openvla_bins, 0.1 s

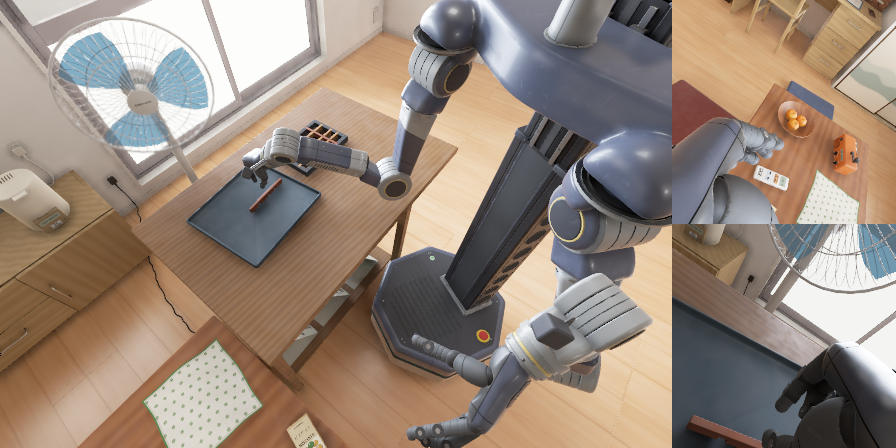R -231 -126 990, -8 56 83, -75 -57 32, 8, tips 15 31 124, 15 63 126, 6 44 74, -10 40 66, -21 39 59. L 114 223 458, -80 9 60, 10 -96 28, 96, tips 15 12 123, 21 -106 124, 4 -106 125, -13 -107 122, -28 -104 102. Base. Camera 815, -5 -57 -82

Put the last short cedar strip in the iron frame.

126 134 131 127 132 118 20 128 128 128 128 128 128 128 128 128 128 128 128 128 128 128 128 128 128 128 128 128 255 128 128 128 128 128 128 128 128 128 128 128 128 128 128 128 128 128 128
